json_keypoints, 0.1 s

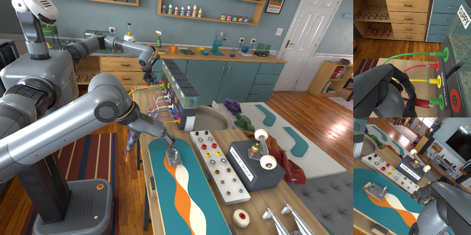R 444 -421 1175, 0 0 -100, 100 0 0, 96, tips 17 -13 122, 29 106 123, 6 107 125, -18 107 121. L 561 353 1026, 58 -11 -81, 41 -82 40, 0, tips 15 -36 108, 24 -51 110, 6 -45 63, -14 -43 57. Base. Camera 393 -826 1570, 24 79 -56, 97 -21 12
{"right": {"points": [444.7, -420.2, 1294.6, 386.4, -420.8, 1174.8, 502.4, -420.7, 1174.5], "thumb": [16.9, -12.7, 121.9], "index": [29.1, 106.0, 123.5], "middle": [5.6, 107.0, 124.6], "ring": [-18.0, 106.8, 121.1]}, "left": {"points": [491.7, 365.9, 1123.1, 564.9, 344.8, 1029.9, 556.6, 361.1, 1021.8], "thumb": [14.5, -36.0, 107.8], "index": [24.3, -51.0, 109.6], "middle": [5.6, -45.3, 63.4], "ring": [-13.6, -43.3, 56.5]}, "base": [0.0, 0.0, 0.000]}

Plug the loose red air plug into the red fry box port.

{"right": {"points": [444.8, -420.5, 1294.6, 386.3, -420.9, 1174.9, 502.3, -421.0, 1174.4], "thumb": [16.8, -12.7, 121.9]}, "left": {"points": [491.2, 366.6, 1123.8, 564.6, 345.4, 1030.7, 556.3, 361.8, 1022.6], "thumb": [17.5, -41.0, 105.9], "index": [23.3, -46.0, 106.6], "middle": [5.6, -44.3, 64.4], "ring": [-13.6, -42.3, 57.5]}, "base": [-0.1, 0.0, 0.000]}
